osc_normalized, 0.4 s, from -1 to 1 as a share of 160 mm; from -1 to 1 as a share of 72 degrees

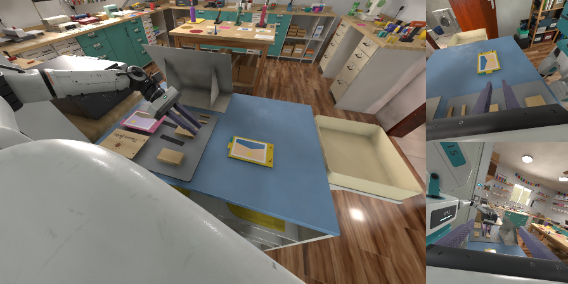R 425 -228 450, 2 100 -7, 99 0 16, 128. L 423 311 92, 17 -78 -61, -98 -22 0, 29. Base. Head 34 50. Camera 134 43 471, 54 36 -76, 55 -83 0

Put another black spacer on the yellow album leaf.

[0.000, 0.000, 0.000, 0.000, 0.000, 0.000, -1.00, -0.232, 0.527, -0.080, 0.001, -0.003, -0.023, 0.54, 0.000, 0.000, 0.000, 0.000, 0.000]
